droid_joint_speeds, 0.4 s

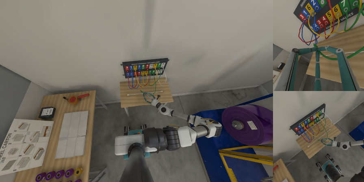R joints 9 75 -58 126 -64 -22 -82, 474 -137 188, 79 54 -30, -5 -43 -90, 2, tips 0 -9 199, 6 1 197, -8 0 197. Torso joints 431. Base. Camera 42 -16 1136, 45 -3 -89, -9 -100 -1

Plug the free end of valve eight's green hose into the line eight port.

[-0.23, -0.53, 0.02, -0.03, -0.41, -0.93, -0.08, 0.94, 0.000, 0.000, 0.000, 0.000, 0.000, 0.000, 0.000, 0.000, 0.000, 0.000, 0.000, 0.000, 0.000]
